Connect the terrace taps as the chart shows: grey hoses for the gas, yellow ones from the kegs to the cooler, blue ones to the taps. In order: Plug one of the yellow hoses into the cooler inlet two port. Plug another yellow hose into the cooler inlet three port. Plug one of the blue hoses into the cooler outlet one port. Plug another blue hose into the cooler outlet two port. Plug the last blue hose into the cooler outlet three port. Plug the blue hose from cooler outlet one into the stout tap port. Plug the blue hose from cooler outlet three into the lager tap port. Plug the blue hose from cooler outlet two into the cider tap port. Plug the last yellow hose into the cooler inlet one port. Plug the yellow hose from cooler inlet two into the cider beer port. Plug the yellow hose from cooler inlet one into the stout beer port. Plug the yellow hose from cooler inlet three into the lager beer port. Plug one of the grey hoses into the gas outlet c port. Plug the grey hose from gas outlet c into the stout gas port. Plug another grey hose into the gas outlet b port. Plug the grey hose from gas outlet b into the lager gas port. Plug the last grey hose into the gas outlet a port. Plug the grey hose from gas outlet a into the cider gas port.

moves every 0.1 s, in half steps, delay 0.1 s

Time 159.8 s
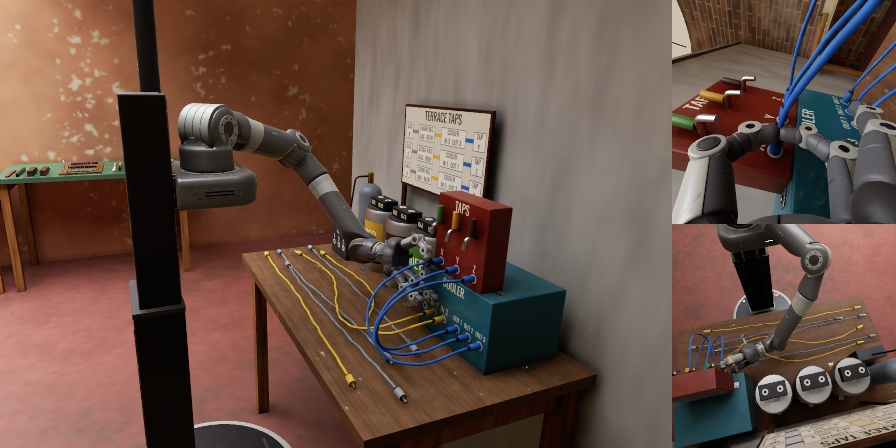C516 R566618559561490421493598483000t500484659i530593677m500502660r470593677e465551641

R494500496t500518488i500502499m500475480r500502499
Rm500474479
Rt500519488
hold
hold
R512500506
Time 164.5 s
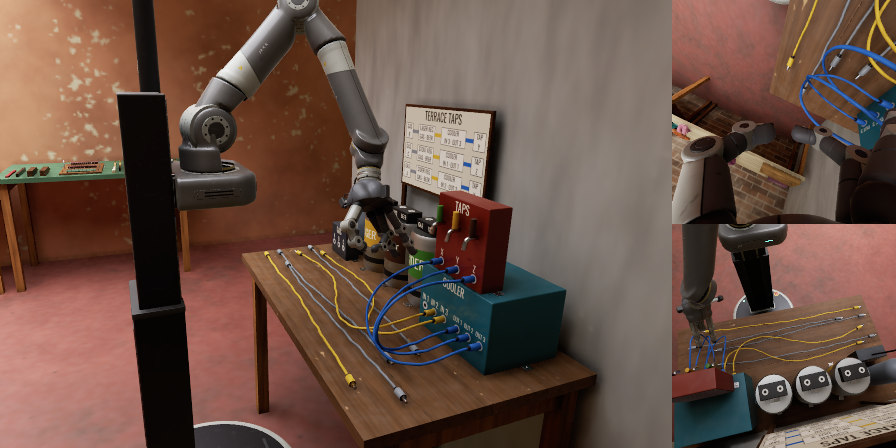C516 R521597522501589454579528554018t500478658i530625656m500520660r470625656e475453586

R476522466522518482500e501484428
R478520472518516484500
R480520472516516484500
R480528472516514486500
R482538476514512488500
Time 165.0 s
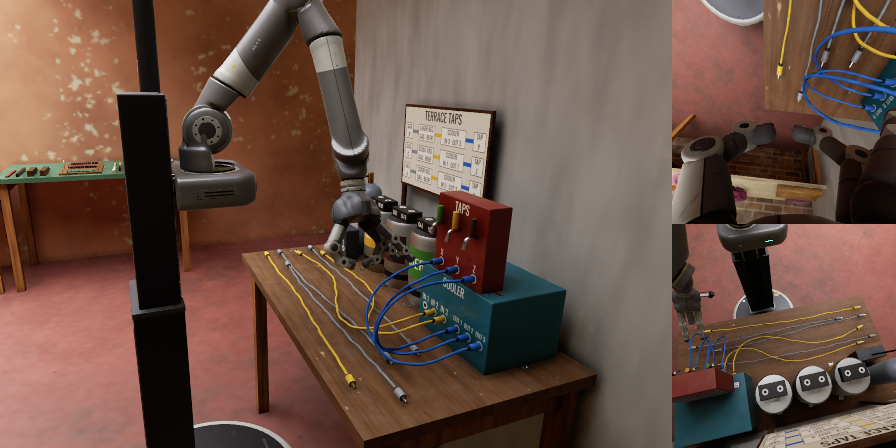C516 R515604513510595471591504542018t500478658i530625656m500520660r470625656e476449565

R482542476514512488500
R484548478514512488500
R488576484510508490500
R494608492506506494500
R500624498
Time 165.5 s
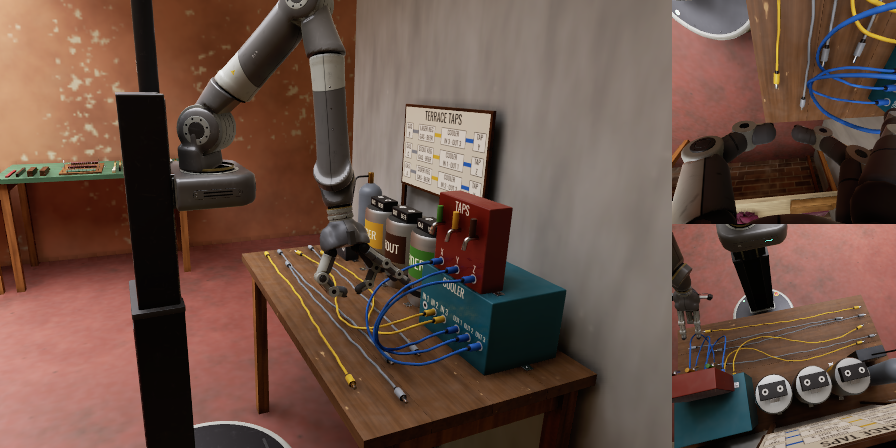C516 R511620507516597480594491532018t500478658i530625656m500520660r470625656e483456545

R498624500
R496616500
R496604502
R498576502
R500548502
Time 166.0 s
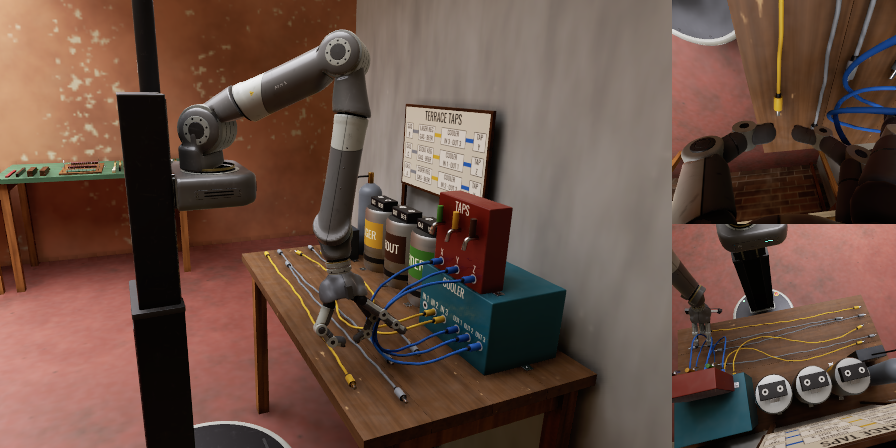C516 R511651507516597480595490531018t500478658i530625656m500520660r470625656e505485538

R500522500
R498508500
Ri500499501
hold
hold
R500512500
